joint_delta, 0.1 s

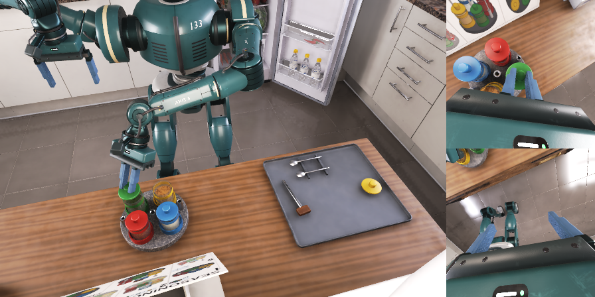R joints -3 120 33 123 -49 95 -135, 298 -292 329, 0 0 -100, 0 -100 0, 110. L joints 94 -4 -99 73 71 -59 51, 539 -164 142, 45 -31 -84, -56 -83 0, 20. Torso joints 362. Base. Camera 1024 58 785, -68 6 -73, 10 99 -2

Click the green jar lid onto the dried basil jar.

L500502499504496503501480 B500500500
